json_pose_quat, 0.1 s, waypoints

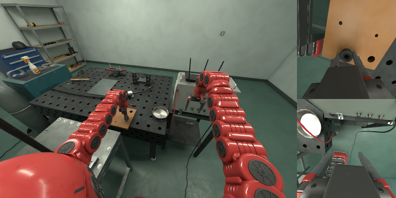R 719 -158 214, 0 0 -100, 0 -100 0, 80. L 650 350 46, 0 -1 -100, 92 39 0, 39. Camera 169 23 742, 73 19 -66, 25 -97 0
{"right": {"position": [0.719, -0.158, 0.214], "rotation": [0.001, -1.000, 0.000, 0.001], "gripper": 0.080}, "left": {"position": [0.650, 0.350, 0.046], "rotation": [0.001, 0.554, 0.833, -0.003], "gripper": 0.039}}

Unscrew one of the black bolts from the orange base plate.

{"right": {"position": [0.718, -0.158, 0.214], "rotation": [0.001, -1.000, 0.000, 0.000]}, "left": {"position": [0.650, 0.352, 0.046], "rotation": [0.000, 0.093, 0.996, 0.001], "gripper": 0.030}}
